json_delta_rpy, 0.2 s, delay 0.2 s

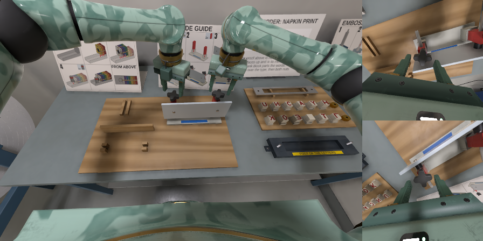R 514 -164 1028, -1 0 -100, 32 95 0, 58. L 513 16 1032, -1 1 -100, -48 -88 -1, 58. Base. Camera 131 -3 1384, 57 -2 -82, -3 -100 0

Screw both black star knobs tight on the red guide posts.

{"right": {"position": {"x": -0.4, "y": -0.4, "z": -7.4}, "rotation": {"roll": 0.2, "pitch": 0.1, "yaw": 14.9}}, "left": {"position": {"x": 0.0, "y": -0.2, "z": -7.8}, "rotation": {"roll": 0.1, "pitch": -0.2, "yaw": 14.6}, "grip": 0.54}}
